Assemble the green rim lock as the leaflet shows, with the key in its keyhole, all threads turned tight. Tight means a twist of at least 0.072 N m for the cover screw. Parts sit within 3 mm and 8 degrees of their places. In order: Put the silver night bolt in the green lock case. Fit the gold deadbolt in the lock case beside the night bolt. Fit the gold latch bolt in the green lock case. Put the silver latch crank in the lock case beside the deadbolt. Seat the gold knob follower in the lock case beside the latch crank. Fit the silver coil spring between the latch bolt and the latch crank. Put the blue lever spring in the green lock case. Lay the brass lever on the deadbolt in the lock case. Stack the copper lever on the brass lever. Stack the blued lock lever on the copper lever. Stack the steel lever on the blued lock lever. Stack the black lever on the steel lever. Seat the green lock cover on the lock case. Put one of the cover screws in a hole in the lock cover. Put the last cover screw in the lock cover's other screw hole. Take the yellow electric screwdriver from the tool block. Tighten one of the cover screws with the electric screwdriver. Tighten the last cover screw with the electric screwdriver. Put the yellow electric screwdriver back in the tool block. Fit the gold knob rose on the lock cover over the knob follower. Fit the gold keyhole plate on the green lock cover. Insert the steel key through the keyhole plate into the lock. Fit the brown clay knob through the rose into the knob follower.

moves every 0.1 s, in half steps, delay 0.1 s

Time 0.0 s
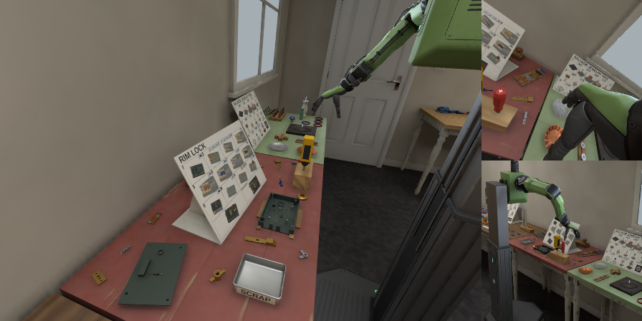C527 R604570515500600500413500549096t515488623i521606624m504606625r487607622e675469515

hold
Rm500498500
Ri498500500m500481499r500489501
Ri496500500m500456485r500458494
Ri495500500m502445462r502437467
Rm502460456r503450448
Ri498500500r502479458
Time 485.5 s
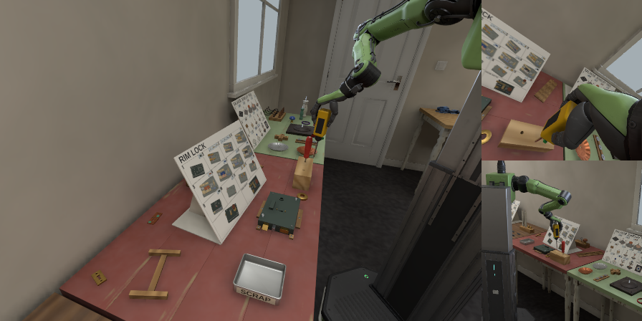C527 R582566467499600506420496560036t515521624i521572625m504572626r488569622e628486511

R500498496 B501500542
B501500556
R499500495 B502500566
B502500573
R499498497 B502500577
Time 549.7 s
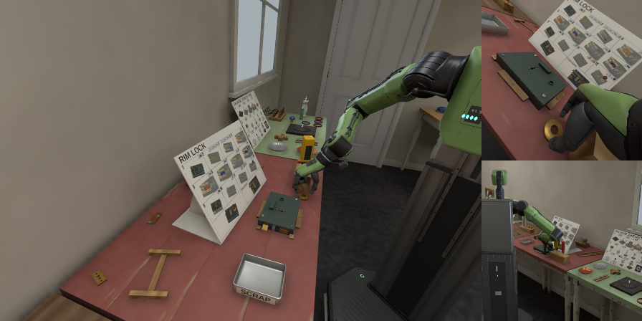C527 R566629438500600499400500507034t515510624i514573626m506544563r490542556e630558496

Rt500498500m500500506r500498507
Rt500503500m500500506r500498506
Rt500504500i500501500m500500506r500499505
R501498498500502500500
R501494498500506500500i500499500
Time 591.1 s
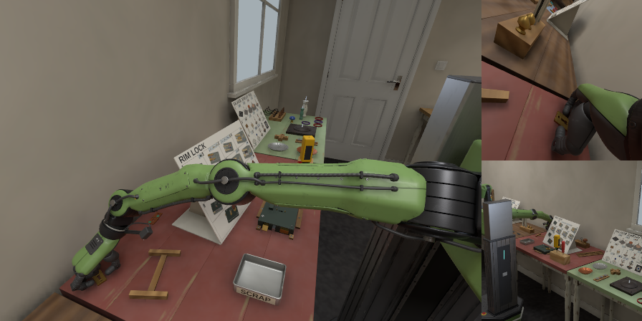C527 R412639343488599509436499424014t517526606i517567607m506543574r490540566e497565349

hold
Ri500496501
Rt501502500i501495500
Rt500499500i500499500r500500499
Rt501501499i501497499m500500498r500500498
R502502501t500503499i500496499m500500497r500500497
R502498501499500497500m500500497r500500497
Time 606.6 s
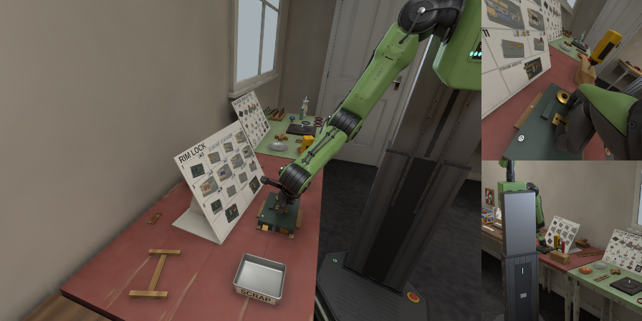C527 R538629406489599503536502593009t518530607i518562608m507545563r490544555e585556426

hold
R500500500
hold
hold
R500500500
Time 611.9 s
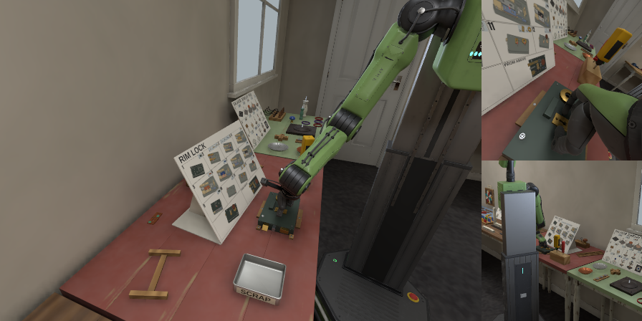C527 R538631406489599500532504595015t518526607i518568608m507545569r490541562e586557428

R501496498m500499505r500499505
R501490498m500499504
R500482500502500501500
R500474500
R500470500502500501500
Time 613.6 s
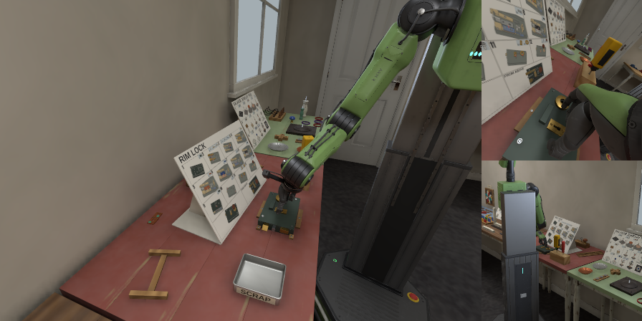C527 R538623406488599502531502595078t518498625i519602625m505579624r490540566e586557430

Rt497490498i504504499m501525501
Rm500510499
hold
hold
R500496500t500508501i500491501m500490500
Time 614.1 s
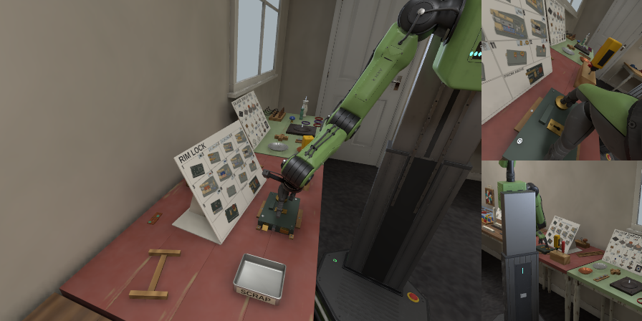C527 R538623406488599502531502595096t515488623i523606624m506606625r490540566e586557430

R500490500500500500500t500512501i500488501m500488500
R497486501500496500500t500514501i500487500m500488500
R493486505497490501500t500513500i500489500m500488500
R486488508491478504500t500513500i500488500m500488500
R478490510488470505500t500513500i500488500m500488500
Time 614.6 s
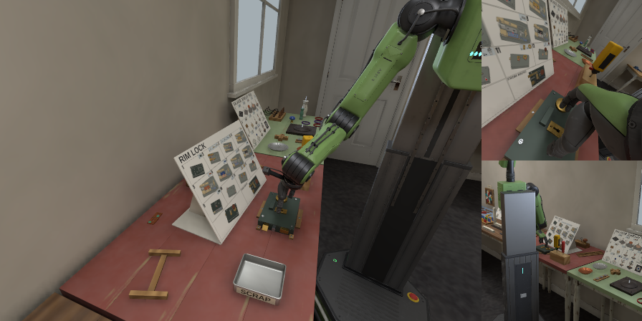C527 R537620407487599498524505597064t515507624i523586626m506586625r490540566e586557434

R474492513487464506500t500512500i500489500m500488500
R471494511489462507500t500510500i500488500m500488500
R471494511491462508500t500509500i500488500m500488500
R472494509491462508500t500509500i500488500m500488500
R473494510492462509500t500510500i500494500m500495500
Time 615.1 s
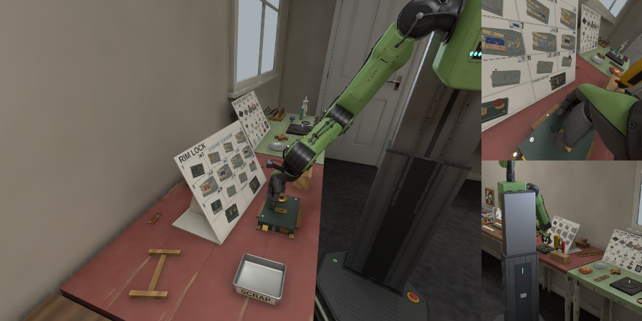C527 R529618409484597484491515598029t515523624i523567626m506567626r490540566e587557446

R474492508492462509500t500503500i500496500m500496500
R473490507495462509500t500504500
R474490506497462510500t500502499i500497499m500497499
R474490506497462510500t501508498i500495499m500495498r500501498
R476490505499462511500t500501500i501500500m501500500r500500501
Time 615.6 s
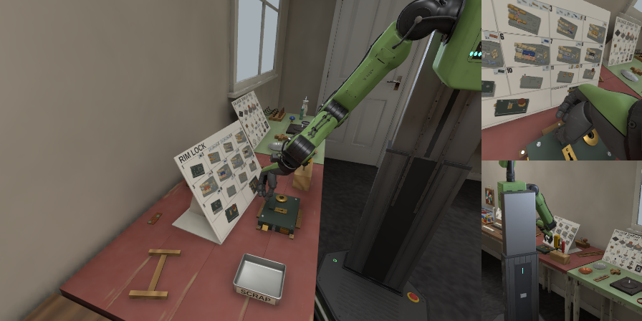C527 R522616410483595474457517589015t515531624i523561625m506562625r490540565e586554458

R476488505499462511500m500501501r500500501
R477486503499462511500
R478486501500462512500i500501500
R478484501500462512500
R478484501502462513500
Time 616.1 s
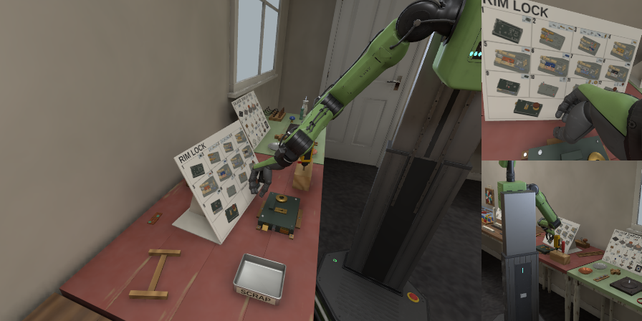C527 R516613411484594468429511569017t515531624i524562625m506563625r490540566e585549468

R479484500502462513500
R481486501503462511500
R484486500503462511500
R485484498503462511500
R485482498502462513500
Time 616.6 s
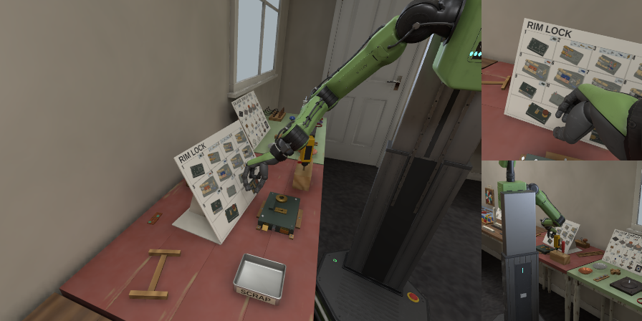C527 R512609411486593466409501541017t515531624i524563625m506563625r490540566e582542476

R485482498502464513500
R487484499503464511500
R488484500505462512500
R488484500505462512500
R488482500505464512500
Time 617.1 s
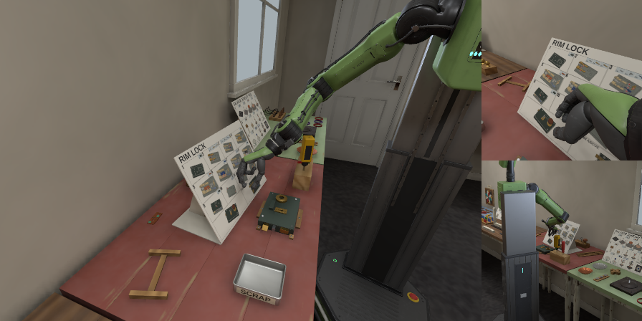C527 R508604410488593464401489506017t515531624i524563625m506563625r490540566e578534482

R490482501505464512500
R490482501505462512500
R492482502503462511500
R492482502503462511500
R491480504503462511500
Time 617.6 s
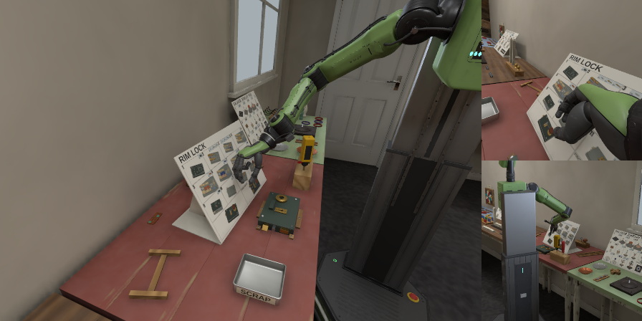C527 R506600411490593464405480476017t515531624i524563625m506563625r490540566e572525486

R493480505505462512500
R492478507505464512500
R493476508504462509500
R492474509504462509500
R491474511504462509500
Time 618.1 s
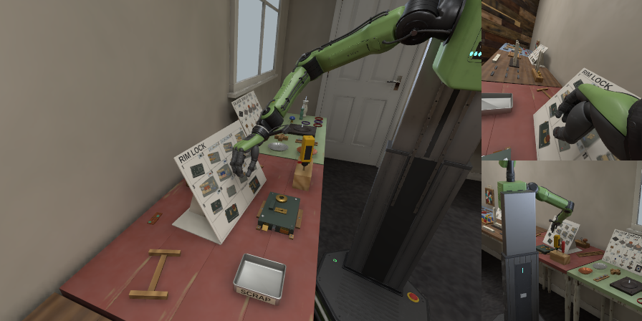C527 R504594413493593465423473442017t515531624i524563625m506563625r490540566e566514488

R490470513502462508500
R491468516502462508500
R491464516502462508500
R490460517505462507500
R489456519503462506500
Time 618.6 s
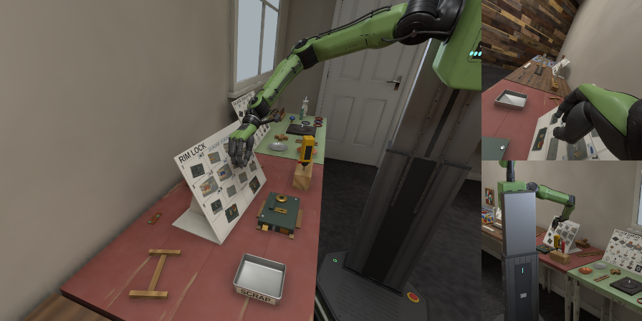C527 R502585417499594466449470419017t515531624i524563625m506563625r490540566e559503486

R486452520504460505500
R485448522504460505500
R484438523504460505500
R484432523505462503500
R484424523505462503500
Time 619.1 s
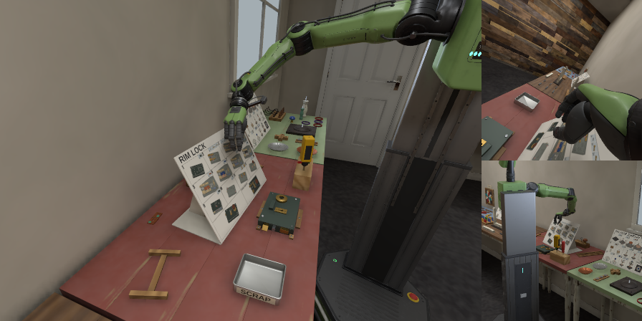C527 R498572422505595470478471407017t515531624i524563625m506563625r490540566e552490480

R485418522504462500500
R484412521504462500500
R485408519507464500500
R489418515505470499500
R494434510505476499500
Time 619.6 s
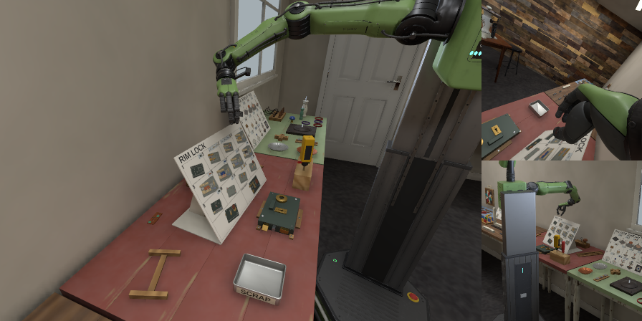C527 R494550428513596477508476403017t515531624i524563625m506563625r490540566e546478471

R499462506
hold
R502498501
hold
hold
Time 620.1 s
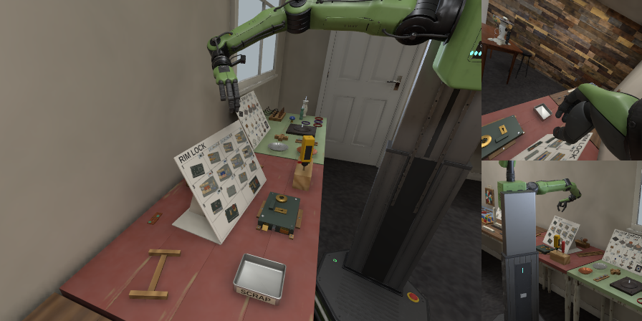C527 R494545429515597479513477404017t515531624i524563625m506563625r490540566e545476468

R501500498 B506500495
B515500485
B527499473
R495502497500500500500 B538499463
B548498455
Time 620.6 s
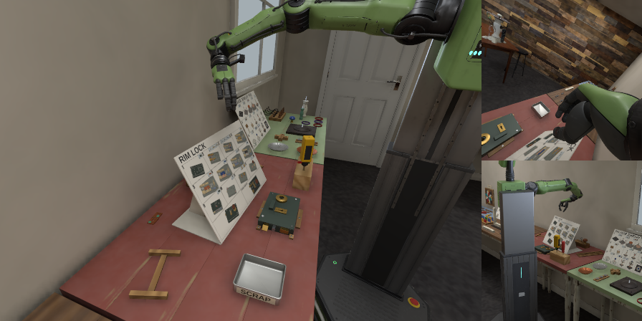C527 R489545433513597478507477403017t515531624i524563625m506563625r490540566e542476469

R497502498 B556497446
B562497439
R501502503 B568496435
B570496432
B571495430
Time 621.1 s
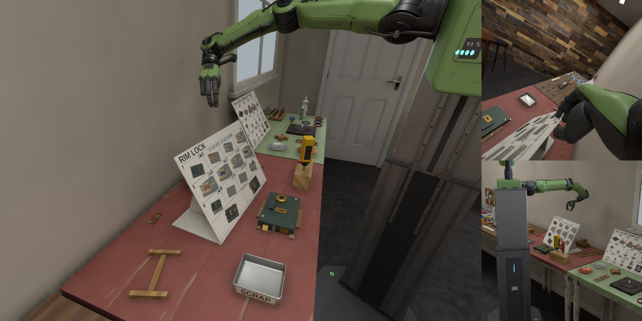C527 R474545446508597476486477404017t515531624i524563625m506563625r490540566e534476470

B570496433
B568496435
B562496440
B555497446
B547498456
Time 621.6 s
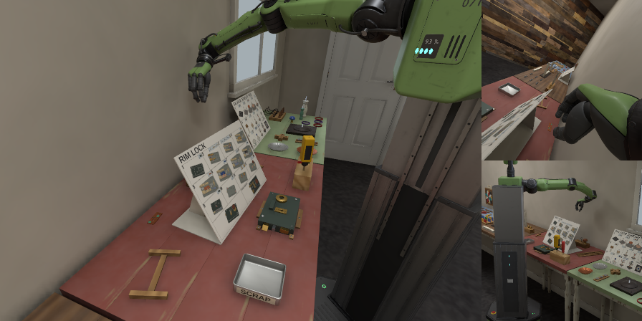C527 R461546465502597474463477410017t515531624i524563625m506563625r490540566e527476474

R503498499 B538498465
B527499474
B515499486
R504498498
hold
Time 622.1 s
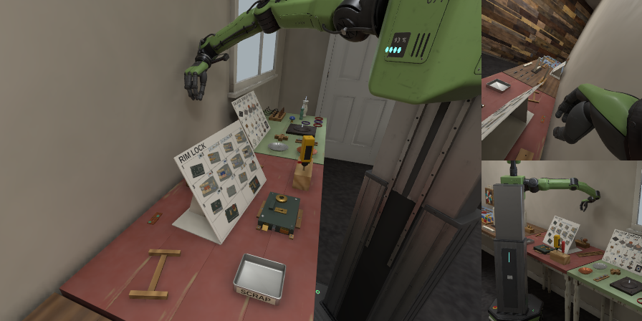C527 R458546469500597474457477413017t515531624i524563625m506563625r490540566e523476475

hold
R500498500
hold
hold
hold
